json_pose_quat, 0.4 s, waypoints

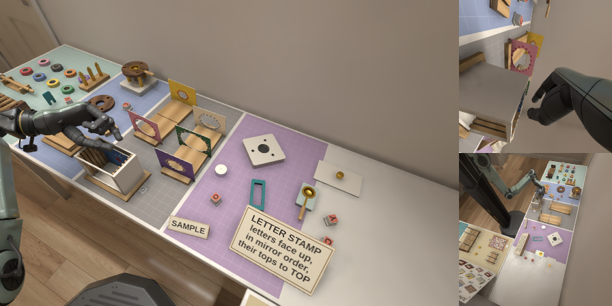R 494 -36 140, -19 -91 -36, 96 -24 11, 6, tips 19 38 148, 21 75 150, 8 52 89, -13 48 79. Base. Camera 155 -409 619, 61 9 -78, 20 -98 5
{"arm": {"position": [0.494, -0.036, 0.140], "rotation": [0.382, 0.668, 0.482, -0.418], "gripper": 0.006, "thumb": [0.019, 0.038, 0.148], "index": [0.021, 0.075, 0.150], "middle": [0.008, 0.052, 0.089], "ring": [-0.013, 0.048, 0.079]}, "base": [0.000, 0.000, 0.000]}

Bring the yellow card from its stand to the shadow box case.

{"arm": {"position": [0.634, -0.064, 0.157], "rotation": [0.356, 0.712, 0.487, -0.361], "thumb": [0.020, 0.038, 0.148], "middle": [0.008, 0.052, 0.090]}}
